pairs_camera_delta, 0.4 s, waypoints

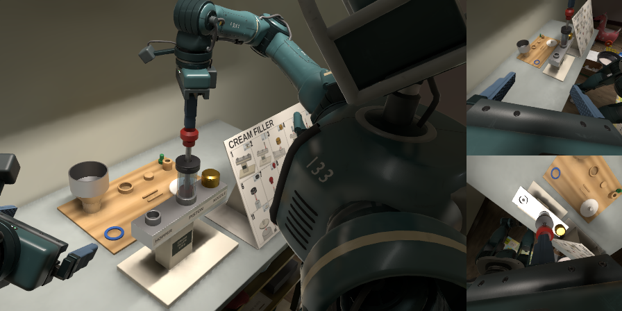R -88 -69 826, -10 85 52, -25 -53 81, 0. L -243 101 533, 2 5 100, 91 41 -4, 110. Base. Camera 761, 10 -85 -52

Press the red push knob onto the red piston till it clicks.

R: position x=-1 y=+14 z=+9 grip=+1 | L: position x=+0 y=+0 z=+0 | base forward=+0 left=+0 turn_left=+0.0
